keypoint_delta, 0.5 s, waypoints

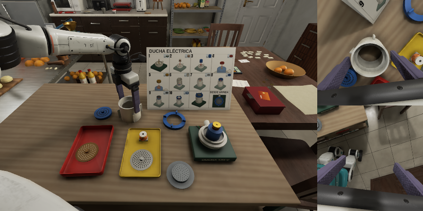R 391 105 -24, 0 100 0, 89 0 -45, 128. L -134 428 508, 0 100 0, 69 0 -72, 107. Base. Head 27 41. Camera 509, 0 66 76, 100 0 0

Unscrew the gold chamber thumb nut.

R500500500 L502477499497501498502501502 B500500500
